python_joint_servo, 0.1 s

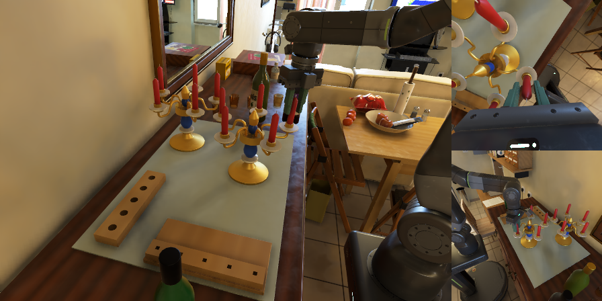R joints 29 14 84 2 81 25, 390 -251 232, 4 1 -100, -81 -58 -4, 29. Torso joints 513. Base. Camera 408 521 563, 18 -82 -54, -97 -25 4
arm.servo_j([0.508, 0.238, 1.461, 0.028, 1.414, 0.441])
arm.gripper.move(0.029)
torso.move(0.513)
base.move(0.000, 0.000, 0.000)

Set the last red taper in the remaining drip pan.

arm.servo_j([0.508, 0.225, 1.435, 0.028, 1.454, 0.442])
arm.gripper.move(0.060)
